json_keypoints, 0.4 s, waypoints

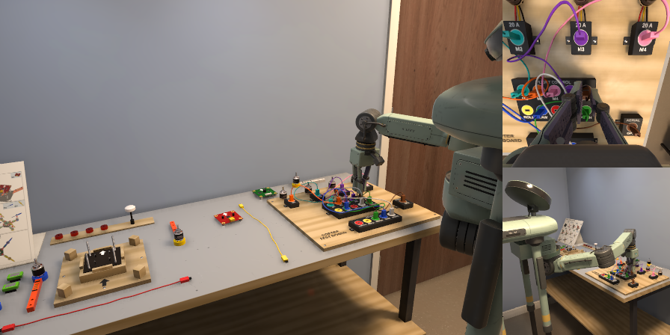R 744 -149 70, 8 0 -100, -1 -100 0, 12. Base. Camera -169 634 539, 88 -35 -31, -39 -92 -5
{"arm": {"points": [733.8, -149.1, 189.9, 743.8, -132.8, 70.4, 743.6, -165.2, 70.3]}, "base": [0.0, 0.0, 0.000]}

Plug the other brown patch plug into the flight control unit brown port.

{"arm": {"points": [735.2, -148.8, 178.4, 745.0, -135.2, 58.8, 744.8, -162.1, 58.8]}, "base": [0.1, 0.1, 0.000]}
